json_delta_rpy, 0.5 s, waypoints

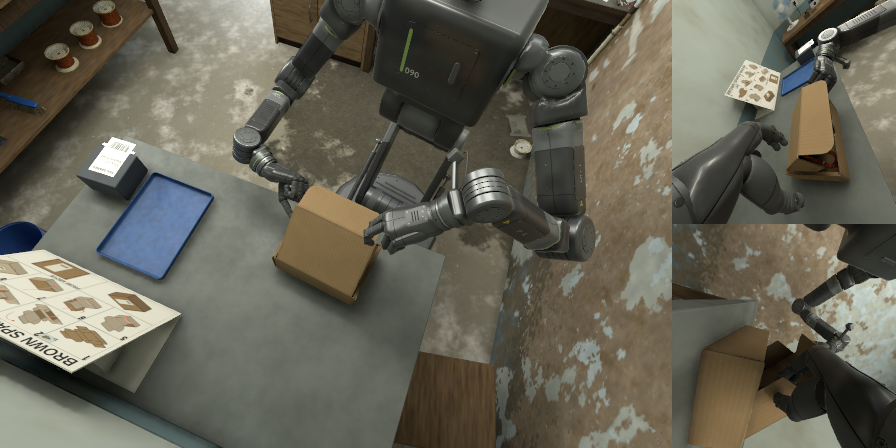R 442 -121 118, 72 62 -30, -57 78 24, 1, tips 15 36 124, 23 53 125, 6 53 125, -10 43 56, -22 42 51. L 416 109 225, 9 -3 -100, -55 83 -7, 72, tips 15 -4 124, 24 -90 125, 7 -90 125, -10 -40 66, -22 -39 59. Base. Camera 724 131 900, -37 -19 -91, -53 85 4

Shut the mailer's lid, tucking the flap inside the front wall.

{"right": {"position": {"x": 0.2, "y": -0.1, "z": -1.9}, "rotation": {"roll": 0.0, "pitch": 0.3, "yaw": 0.4}, "grip": 0.00, "thumb": {"thumb_x": 7.9, "thumb_y": 14.9, "thumb_z": -5.1}, "index": {"index_x": -1.4, "index_y": -8.4, "index_z": -3.2}, "middle": {"middle_x": -0.8, "middle_y": -3.6, "middle_z": -1.8}, "ring": {"ring_x": -0.1, "ring_y": 0.3, "ring_z": -0.1}, "little": {"little_x": 0.4, "little_y": 0.0, "little_z": -0.1}}, "left": {"position": {"x": 15.0, "y": -72.4, "z": 0.4}, "rotation": {"roll": 8.1, "pitch": 11.6, "yaw": 31.1}, "grip": 0.75, "thumb": {"thumb_x": 0.0, "thumb_y": -0.4, "thumb_z": -0.1}, "index": {"index_x": 0.0, "index_y": -0.2, "index_z": 0.0}, "middle": {"middle_x": -0.1, "middle_y": 0.4, "middle_z": -0.1}, "ring": {"ring_x": -0.1, "ring_y": -0.7, "ring_z": 0.2}, "little": {"little_x": 0.9, "little_y": 0.0, "little_z": -0.3}}, "base": {"forward": 0.1, "left": 0.0, "turn_left": 0.0}}
